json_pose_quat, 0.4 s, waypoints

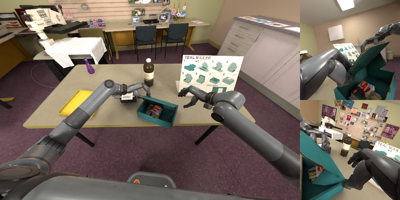R 521 -146 878, 13 45 -88, 89 33 30, 54, tips 17 11 124, 27 81 125, 6 81 125, -16 80 121. L 550 60 861, -10 -71 -69, -61 60 -53, 4, tips 15 -30 122, 24 -51 124, 6 -51 123, -13 -51 119. Base. Head 6 49. Camera 128 8 1310, 66 6 -75, 10 -100 0
{"right": {"position": [0.521, -0.146, 0.878], "rotation": [0.070, -0.531, -0.812, -0.233], "gripper": 0.054, "thumb": [0.017, 0.011, 0.124], "index": [0.027, 0.081, 0.125], "middle": [0.006, 0.081, 0.125], "ring": [-0.016, 0.080, 0.121]}, "left": {"position": [0.550, 0.060, 0.861], "rotation": [0.169, 0.277, -0.877, 0.353], "gripper": 0.004, "thumb": [0.015, -0.030, 0.122], "index": [0.024, -0.051, 0.124], "middle": [0.006, -0.051, 0.123], "ring": [-0.013, -0.051, 0.119]}, "base": [0.000, 0.000, 0.000], "head": [0.097, 0.850]}

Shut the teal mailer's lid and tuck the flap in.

{"right": {"position": [0.530, -0.144, 0.901], "rotation": [0.025, -0.604, -0.788, -0.120], "gripper": 0.053, "thumb": [0.017, 0.012, 0.124], "middle": [0.006, 0.082, 0.125], "ring": [-0.016, 0.082, 0.121]}, "left": {"position": [0.550, 0.061, 0.857], "rotation": [0.170, 0.275, -0.882, 0.342], "gripper": 0.000, "thumb": [0.015, -0.054, 0.113], "index": [0.023, -0.036, 0.117], "middle": [0.006, -0.046, 0.121]}, "head": [0.095, 0.849]}
